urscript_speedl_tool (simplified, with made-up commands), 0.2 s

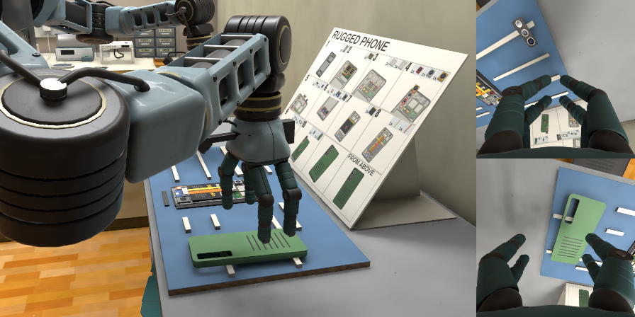R 31 285 533, 3 100 -4, -45 4 89, 88, tips 19 -52 131, 19 52 131, -19 52 131, -19 -52 131. L -63 269 1014, 14 99 -3, 18 1 98, 12, tips 19 14 131, 19 -14 131, -19 -14 131, -19 14 131. Base. Camera 384, 1 36 93, 100 -2 0

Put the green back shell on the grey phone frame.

right: speedl(in_tool([-0.013, 0.105, 0.099, 0.14, 0.08, 0.62]), a=5)
right: rq_move(54)
right: set_thumb([0.000, 0.000, 0.000])
right: set_index([0.000, 0.000, 0.000])
right: set_middle([0.000, 0.000, 0.000])
right: set_ring([0.000, 0.000, 0.000])
left: speedl(in_tool([0.050, 0.091, -0.009, 0.03, 0.00, 0.22]), a=5)
left: rq_move(227)
left: set_thumb([0.000, 0.000, 0.000])
left: set_index([0.000, 0.000, 0.000])
left: set_middle([0.000, 0.000, 0.000])
left: set_ring([0.000, 0.000, 0.000])
set_base([0.000, 0.000, 0.00])
